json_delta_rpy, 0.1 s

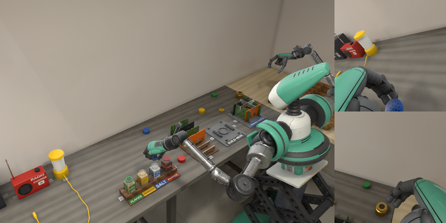R 445 -358 301, 14 45 -88, 99 -5 13, 60, tips 16 9 125, 24 84 125, 6 84 125, -10 41 66, -22 39 59. L 400 636 135, 21 -1 -98, -74 -66 -15, 27, tips 15 -25 124, 24 -66 125, 6 -67 125, -10 -41 57, -21 -40 52. Base. Camera -500 1246 1130, 66 -51 -56, -61 -79 0

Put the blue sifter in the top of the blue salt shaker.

{"left": {"position": {"x": -4.4, "y": 3.1, "z": -1.2}, "rotation": {"roll": 0.2, "pitch": 2.7, "yaw": -0.3}, "grip": 0.13}}
